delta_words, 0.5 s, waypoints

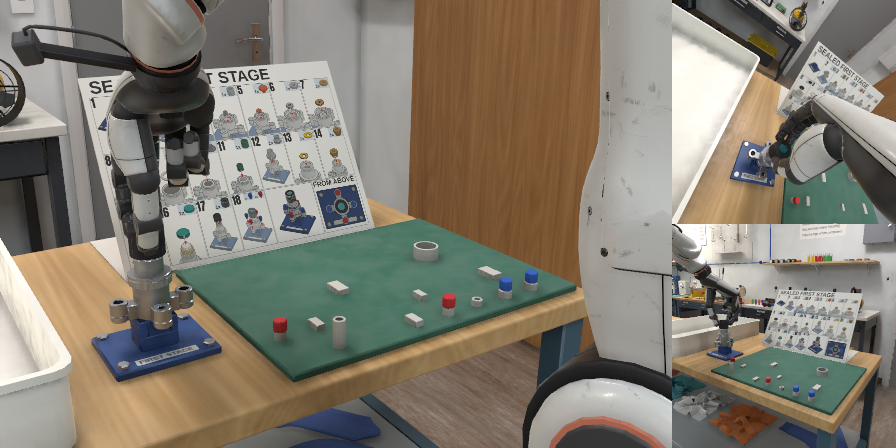R -206 259 746, -2 100 0, -33 0 94, 31, tips 22 41 176, 33 93 178, 8 94 178, -15 61 79, -31 59 72. Base. Camera 406, 0 32 95, 100 0 0

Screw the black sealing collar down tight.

R away 2 cw 46 close 15t500511497i499495499m500495498r500501500l501500500 B500500500
